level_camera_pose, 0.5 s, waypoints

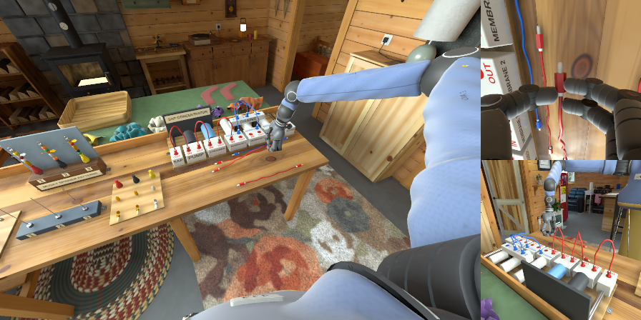R 170 676 777, -16 97 17, 31 22 -93, 6, tips 0 -16 158, 15 13 160, -15 12 160. Base. Head -16 46. Camera 762, 0 71 70, 100 0 0
R542669444484597517531522407006t500500500i500500500m500500500 B500500500 E500500

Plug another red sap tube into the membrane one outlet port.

R537654442430565531510552415000t500508496i500491496m500493497
